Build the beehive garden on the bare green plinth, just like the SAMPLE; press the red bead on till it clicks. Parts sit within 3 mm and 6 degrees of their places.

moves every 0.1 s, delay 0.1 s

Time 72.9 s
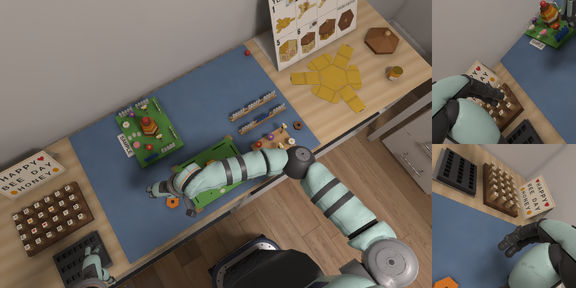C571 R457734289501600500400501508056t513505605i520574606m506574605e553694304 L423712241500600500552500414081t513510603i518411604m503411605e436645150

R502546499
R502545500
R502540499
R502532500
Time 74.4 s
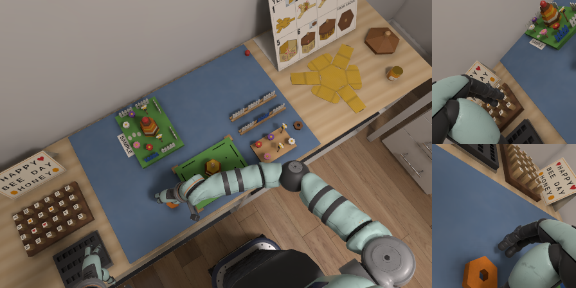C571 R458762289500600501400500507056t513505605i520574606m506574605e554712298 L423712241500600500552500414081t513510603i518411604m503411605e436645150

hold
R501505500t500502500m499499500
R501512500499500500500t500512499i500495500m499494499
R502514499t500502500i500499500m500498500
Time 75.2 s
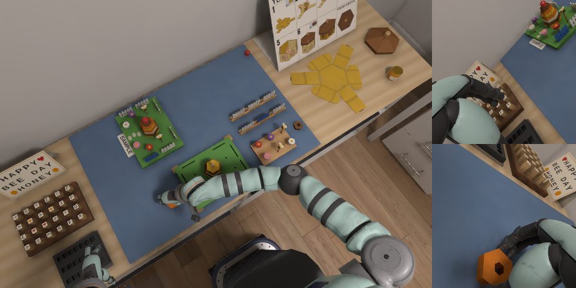C571 R458769289500600500400500507042t513514604i520569606m505568605e554715296 L423712241500600500552500414081t513510603i518411604m503411605e436645150

hold
Rt500503500i500498500m500497500
Rt500505500i500496500m500495500
hold
Rt500505500i500496500m500495500
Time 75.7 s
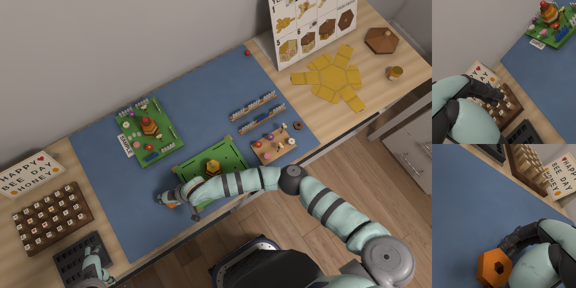C571 R458769289500600500400500507048t513510605i520570606m505569605e554715296 L423712241500600500552500414081t513510603i518411604m503411605e436645150

Ri500495500m500495500
Rt499504500i500495500m500495500
Rt499499500i500495500m500499500
Rt500503499i500499499m500498499
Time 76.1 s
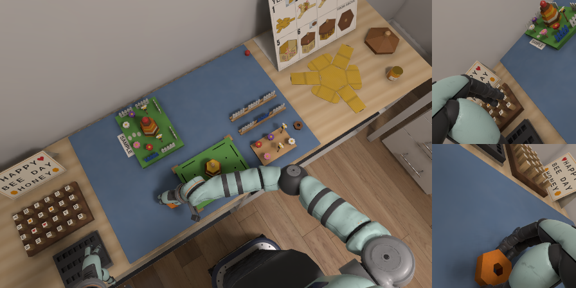C571 R458769289500600500400500507040t513513605i520565606m505565606e554715296 L423712241500600500552500414081t513510603i518411604m503411605e436645150

Rt501509499i500497499m500496499
Rt502515497i500496499m500494498
R502496500t501515498i499494500
R505483502i499493499m500493498
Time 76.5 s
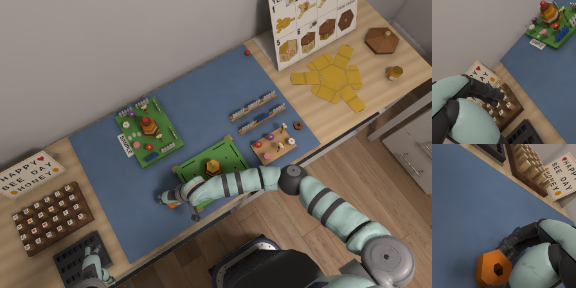C571 R458769289500600500400500507038t513514604i520565605m505564605e554715296 L423712241500600500552500414081t513510603i518411604m503411605e436645150

R510469506500499500500
R520464514500498500500
R529464521500498500500
R533466525500498500500
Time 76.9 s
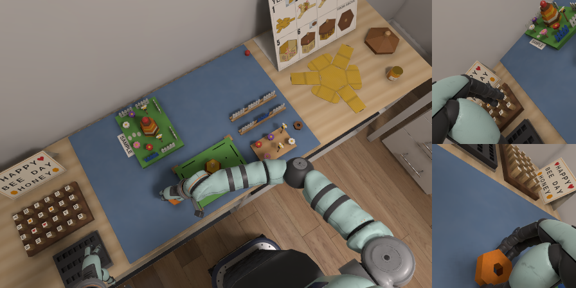C571 R462759293500600500400500506037t513514604i520564605m505564605e559711302 L423712241500600500552500414081t513510603i518411604m503411605e436645150

R535469527499497500500
R536471528499497499500
R536472528500498499500
R537473528500498500500
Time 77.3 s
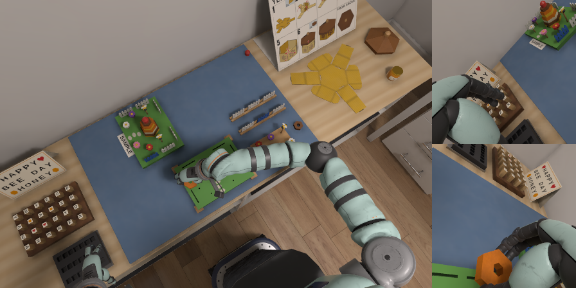C571 R477745304500600500400500502037t513514604i520564605m505564605e574704311 L423712241500600500552500414081t513510603i518411604m503411605e436645150

R537478528499497499500
R530494522
R521509515500498500500
R511509508500499500500
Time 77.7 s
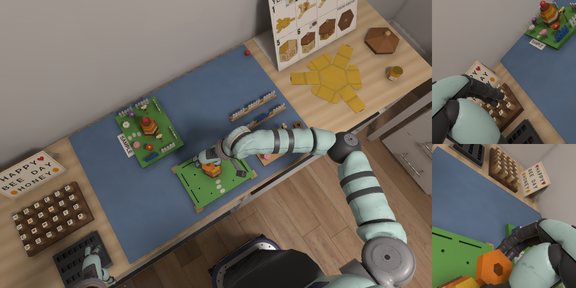C571 R492738315500600499400500499037t513514604i520564605m505564605e588699315 L423712241500600500552500414081t513510603i518411604m503411605e436645150

hold
R501499500
hold
R501499499
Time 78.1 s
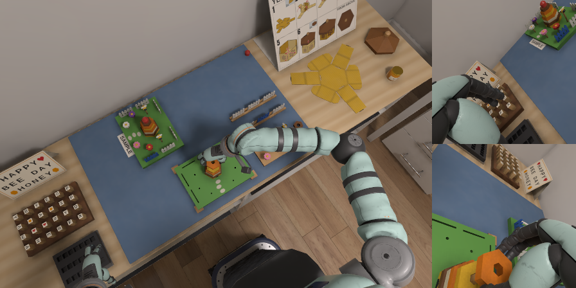C571 R494741318500600499400500498037t513514604i520564605m505564605e590701315 L423712241500600500552500414081t513510603i518411604m503411605e436645150

R501504499500498499500
R501509500499497499500
R500512500
R501513500
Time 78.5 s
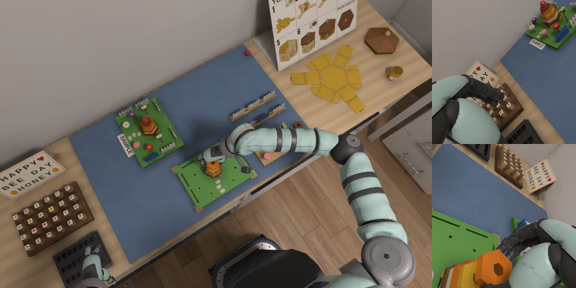C571 R494743318501600499400501496037t513514604i520564605m505564605e590702314 L423712241500600500552500414081t513510603i518411604m503411605e436645150

R501514499
R501514499
R502508500
hold
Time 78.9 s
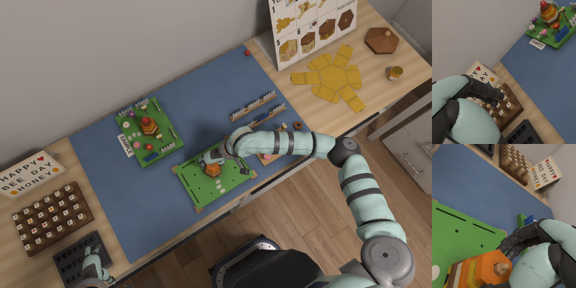C571 R494750318501600498400501496037t513514604i520564605m505564605e589706313 L423712241500600500552500414081t513510603i518411604m503411605e436645150

R501499499
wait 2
Rt502514497m500493499
Rt501507499i500497500m500497500
Rt499500500i500499500m500499500
Rt500499500i500501500m500501500
Rt500499500i500502500m500502500
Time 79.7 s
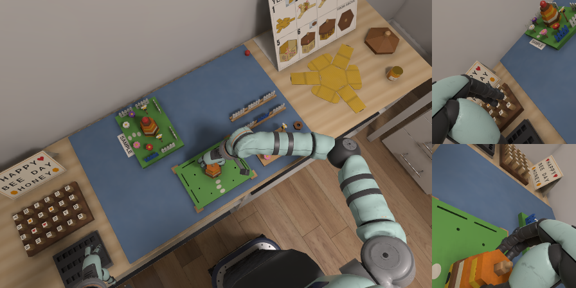C571 R494750318501600498400501496039t513513604i520564605m505564605e589706313 L423712241500600500552500414081t513510603i518411604m503411605e436645150

Rt500498500i500503500m500503500
Rt500498500i500503500m500503500
Rt500494500i500506500m500506500
hold
Rm500504500
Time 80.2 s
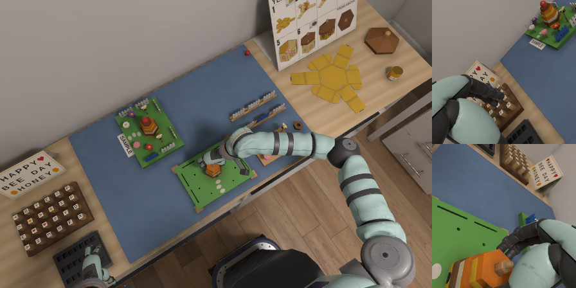C571 R494751318501600498400501496046t513510604i520569605m505568605e589706313 L423712241500600500552500414081t513510603i518411604m503411605e436645150

hold
R502490500
R504476501
R514470506500503500500
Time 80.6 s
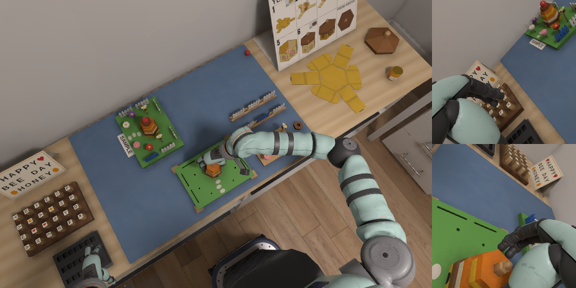C571 R494750318501600498400501496054t513506604i520572605m505572605e590705313 L423712241500600500552500414081t513510603i518411604m503411605e436645150

R529472514500507500500
R540479520500510500500
R545489523500511500500
R547496525500512500500
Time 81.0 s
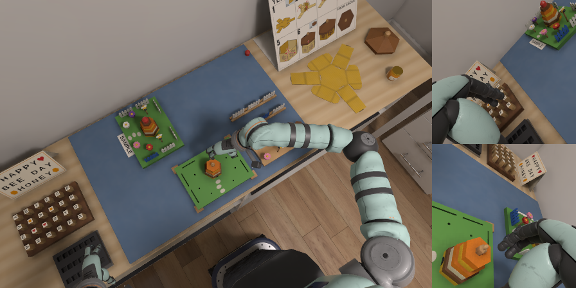C571 R505738323501600499400501505054t513506604i520572605m505572605e601698315 L423712241500600500552500414081t513510603i518411604m503411605e436645150

R547499524500512500500
R547499524500512500500
R547499524500512500500
R547499524500512499500
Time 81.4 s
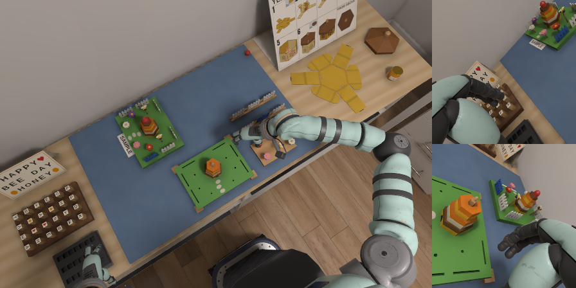C571 R526737334500600499403500524054t513506604i520572605m505572605e620694312 L423712241500600500552500414081t513510603i518411604m503411605e436646150

R547499524500512499500
R546498524500512500500
R546499523500512500500
R547499523501512499500
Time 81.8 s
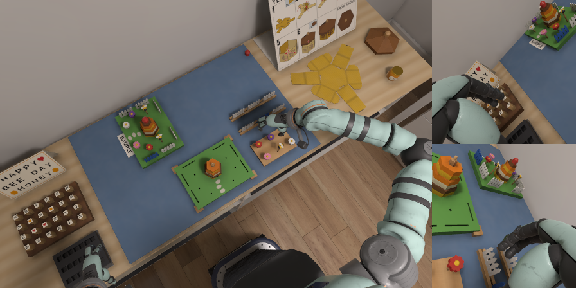C571 R546737345500600499409500541054t513506604i520572605m505572605e634689305 L423712241500600500552500414081t513510603i518411604m503411605e436646150

R547500524501512499500e520484486
R545505523500512500500
R542515521500511500500
R534527517500509499500
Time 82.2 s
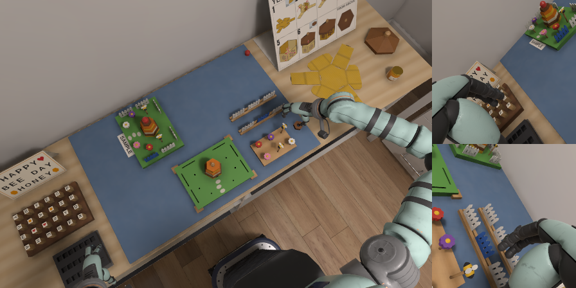C571 R567739356499600499418500557054t513506604i520572605m505572605e644682299 L423712241500600500552500414081t513510603i518411604m503411605e436646150

R522539511501506499500
R512543506501503500500
R504540501
R500529498
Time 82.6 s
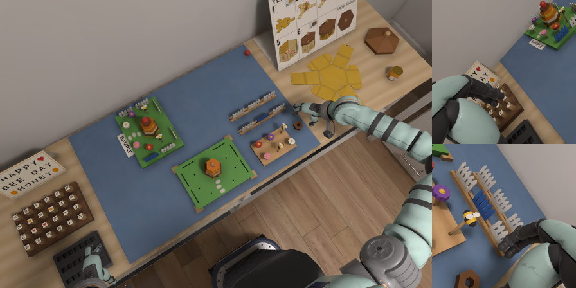C571 R578754362499600500424500565054t513506604i520572605m505572605e645688297 L423712241500600500552500414081t513510603i518411604m503411605e436646150

R500512498
hold
hold
hold
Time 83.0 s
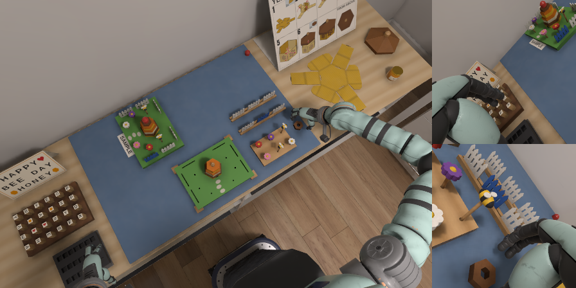C571 R578763361500600500424500565054t513506604i520572605m505572605e644693298 L423712241500600500552500414081t513510603i518411604m503411605e436646150

hold
hold
R499499499
hold
R499498499
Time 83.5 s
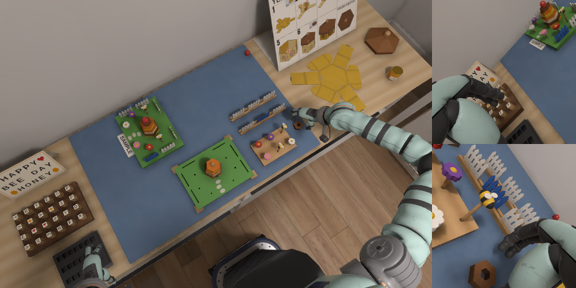C571 R578763361500600500424500565054t513506604i520572605m505572605e644693298 L423712241500600500552500414081t513510603i518411604m503411605e436646150

hold
hold
R500505499500501500500t500504500i500497500m500497500
R501512500t500506500i500495500m500495500
R501514500t500505500i500498500m500498500
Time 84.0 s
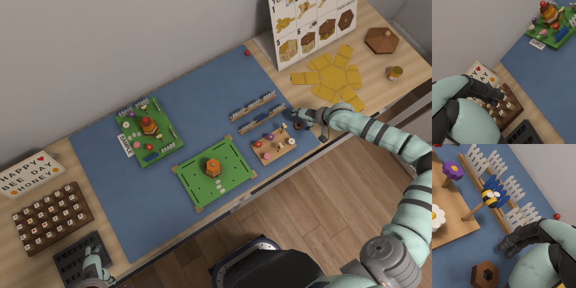C571 R577765361500600500425500566051t513507604i520571605m505571605e643694298 L423712241500600500552500414081t513510603i518411604m503411605e436646150

R500512499t501517498i500492500m500492499
R500506499t500503500i500498500m500498500
R501501499t501515497i500491499m500491498
Rt499493501i500502500m500502501
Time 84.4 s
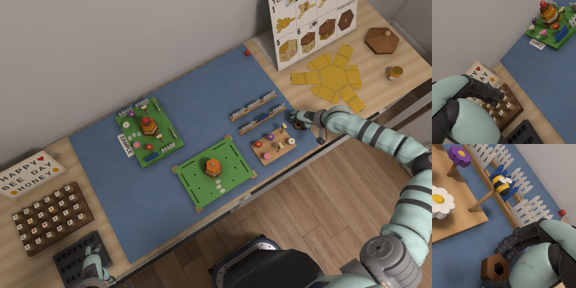C571 R577769362500600500425500566035t513518604i520565605m505565605e642697298 L423712241500600500552500414081t513510603i518411604m503411605e436646150

hold
Rt499490501i500505500
Rt500496500i500502500m500502500
Rt500506500i500495500m500495500
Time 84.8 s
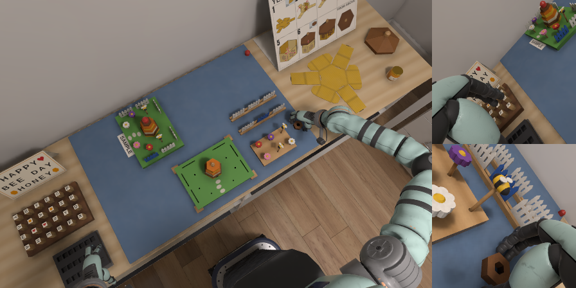C571 R578769362500600500425500566042t512512605i520567605m505566606e642697298 L423712241500600500552500414081t513510603i518411604m503411605e436646150

Rt500506500i500495500
Rt500506500i500495500
Rt500505500i500495500m500494500
Ri500495500m500494500
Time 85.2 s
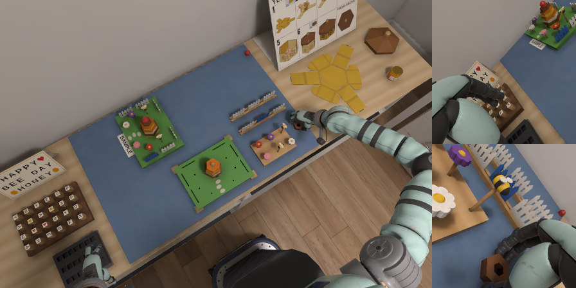C571 R578769362500600500425500566032t512517605i520562605m505561606e642697298 L423712241500600500552500414081t513510603i518411604m503411605e436646150

Rt501500500i500495500m500494500
R500499499t501504499i500499500m500498499
Rt501511498i500498499m500497498
Rt501517496i499496499m500496498
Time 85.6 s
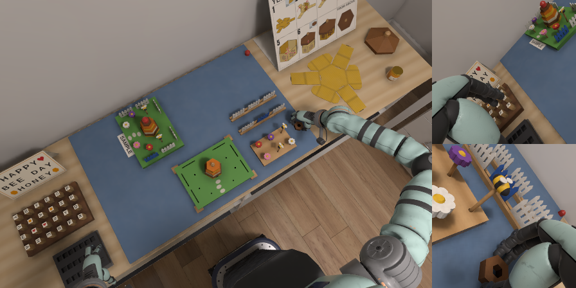C571 R578769362500600500425500566029t513517605i520559606m505558606e642697298 L423712241500600500552500414081t513510603i518411604m503411605e436646150

Ri499495499m500494498
R500493499i499493499m499493498
R500478499m499492498
R497464498t500513497
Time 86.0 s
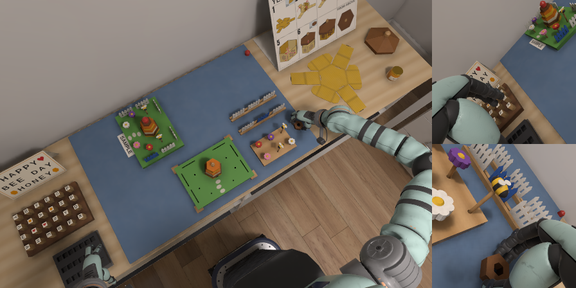C571 R577767361500600500425500566027t513520604i520560605m505559605e643697298 L423712241500600500552500414081t513510603i518411604m503411605e436646150

R491457494500501500500
R483457489500502500500
R472463484500503500500
R464473481499504500500
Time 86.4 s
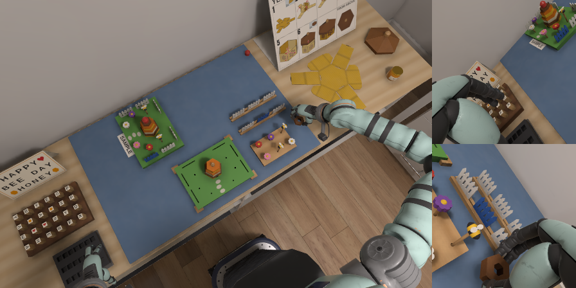C571 R572750358500600501426500567027t513520604i520560606m505559606e644687298 L423712241500600500552500414081t513510603i518411604m503411605e436646150

R460482478499504500500
R458488476500504500500
R457490476500505501500
R456491475499505501500
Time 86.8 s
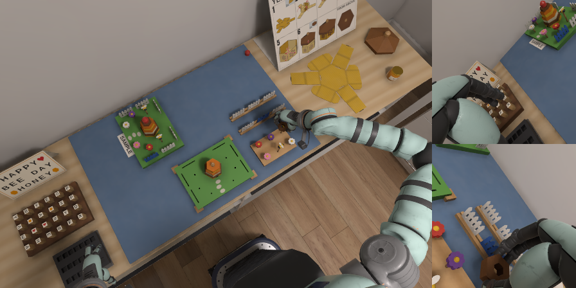C571 R554743349500600500431500572027t513520604i520560606m505559606e639688302 L423712241500600500552500414081t513510603i518411604m503411605e436646150

R457491475500504500500
R457490476500504500500
R457490476500505501500
R457491475500505501500
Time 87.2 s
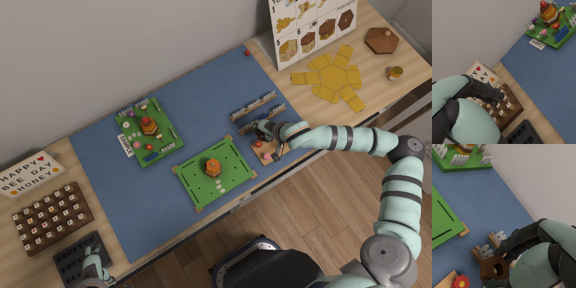C571 R534739339500600500436500577027t513520604i520560606m505559606e625693310 L423712241500600500552500414081t513510603i518411604m503411605e436646150

R457491476500504500500e455503512
R457491476500504500500
R457490475500505500500
R458492475500505500500
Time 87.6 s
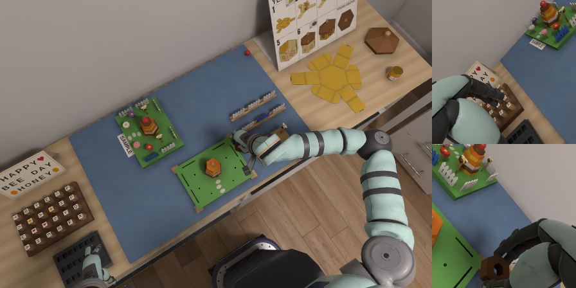C571 R514736328500600500442500581027t513520604i520560606m505559606e606695315 L423712241500600500552500414081t513510603i518411604m503411605e435646150

R458496476500504501500
R463503479500504501500
R474514484
R486518491500501501500
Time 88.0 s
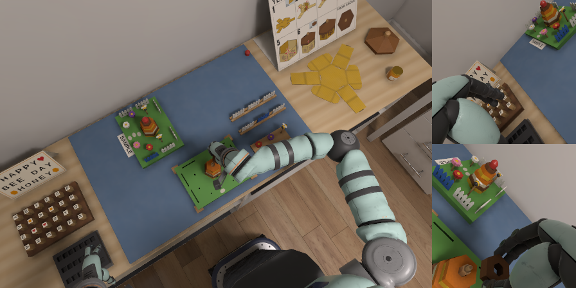C571 R496736319500600499448500585027t513520604i520560606m505559606e584696315 L423712241500600500552500414081t513510603i518411604m503411605e435646150

R496510496
hold
hold
hold
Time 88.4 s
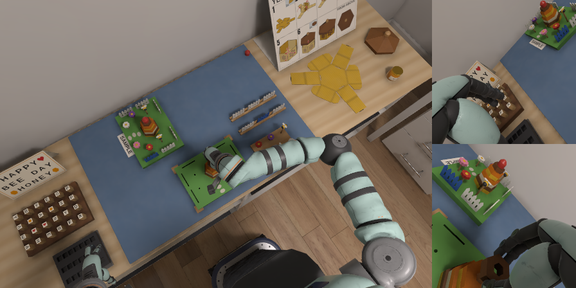C571 R494741317499600499448500585027t513520604i520560606m505559606e580699314 L423712241500600500552500414081t513510603i518411604m503411605e436645150

hold
hold
R502499500
R503499500
hold
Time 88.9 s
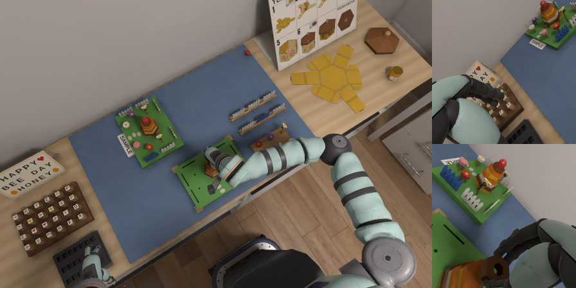C571 R494741317499600499448500585027t513520604i520560606m505559606e580699314 L423712241500600500552500414081t513510603i518411604m503411605e436646150

Rt499513497
R501498500
hold
R501502500501499500500
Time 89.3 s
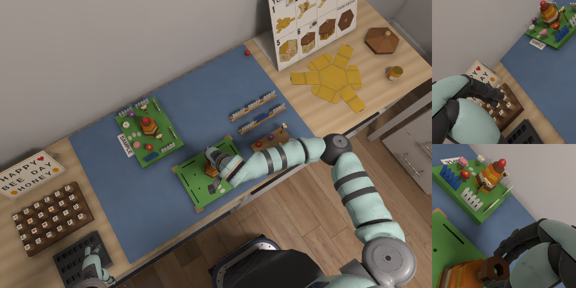C571 R494741318499600499448500585027t511519604i520559606m505559606e580699314 L423712241500600500552500414081t513510603i518411604m503411605e436646150

R501506500502496501500
R502508500
R502509500
R501509499
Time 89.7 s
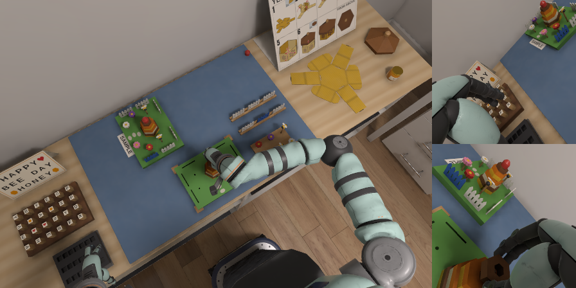C571 R494744318498600501445498584027t511519604i520559606m505559606e582701313 L423712241500600500552500414081t513510603i518411604m503411605e436646150

R501509499t502513497m500492497
R501507500
hold
hold
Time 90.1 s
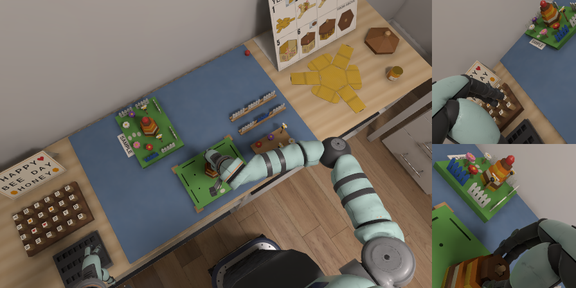C571 R494747318498600501445498584027t512519604i520559605m505559605e581703313 L423712241500600500552500414081t513510603i518411604m503411605e435646150

Rt501512497i500495498m500494498
Rt500505499i500498499m500498499
Rt500499500i500501500m500501500
Rt500499500
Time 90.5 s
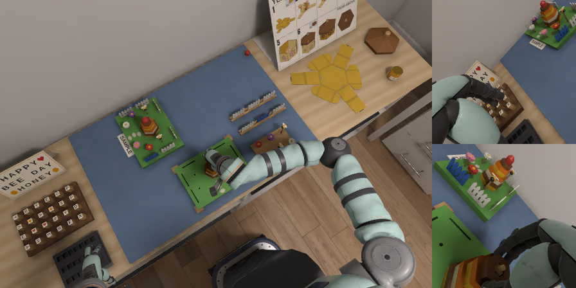C571 R494747318498600501445498584028t512518604i520559605m505559605e582703313 L423712241500600500552500414081t513510603i518411604m503411605e435646150

Rt500498500i500502500m500502500
Rt500498500i500502500m500502500
Rt500496500i500505500m500505500
Rt500494500i500506500m500508500
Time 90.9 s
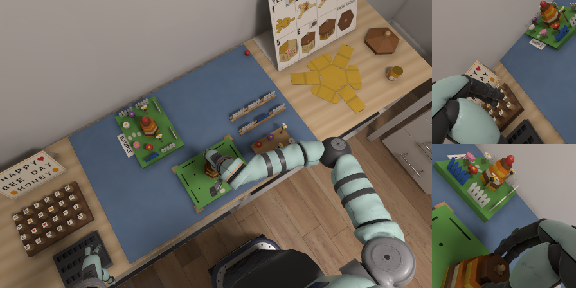C571 R494747318498600501445498584033t512516604i520562605m505561605e582703313 L423712241500600500552500414081t513510603i518411604m503411605e435646150

Rt501495500
Rt501497500m500503500
R502497500
R504487503
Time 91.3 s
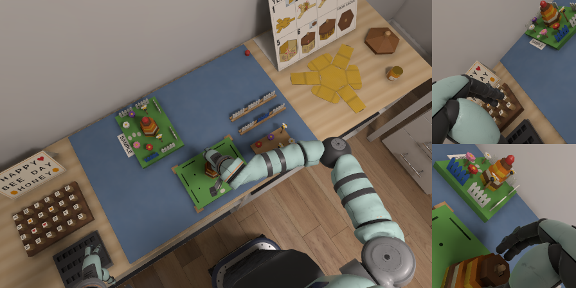C571 R494747318498600501445498584044t512511604i520567605m505568605e582703313 L423712241500600500552500414081t513510603i518411604m503411605e436646150

R508475507
R518478519
R528488533500501500500
R533498540
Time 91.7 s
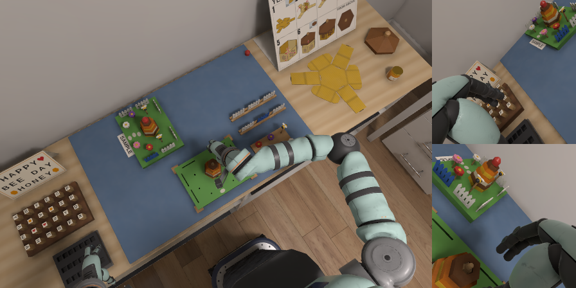C571 R499740324498600501445498584044t513511604i520567605m505568605e586699315 L423712241500600500552500414081t513510603i518411604m503411605e436645150

R535505541500501499500
R535508541500502499500
R533508540
R533511539500501500500
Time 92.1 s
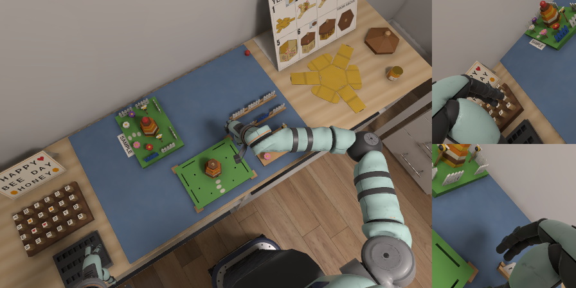C571 R514743343499600500447499585044t513511604i520567605m505568605e601698315 L423712241500600500552500414081t513510603i518411604m503411605e435646150

R532514538500502499500
R525521530
R517526519
R509519509
